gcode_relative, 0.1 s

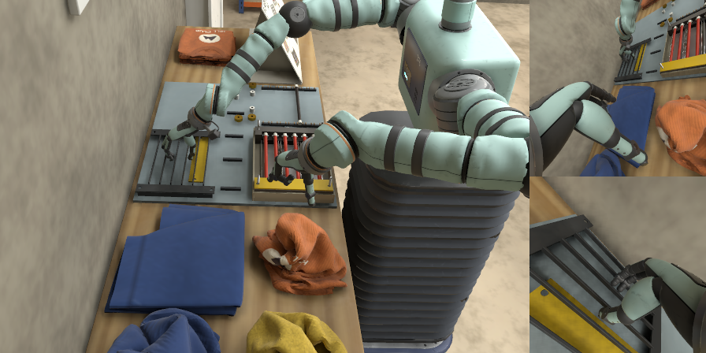R 656 -37 35, 0 0 -100, 100 -1 0, 37, tips 13 14 105, 20 64 105, 5 65 105. L 392 333 261, 0 0 -100, -77 64 0, 61, tips 13 11 103, 13 -89 104, 5 -36 62. Base. Camera 480 1065 927, -4 -75 -66, -100 1 5

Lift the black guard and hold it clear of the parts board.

T1 G91 G1 X0.0 Y0.0 Z0.0 A0.0 B0.0 C0.0 S37.1
T2 G91 G1 X0.0 Y0.0 Z0.0 A0.0 B0.0 C0.0 S61.0
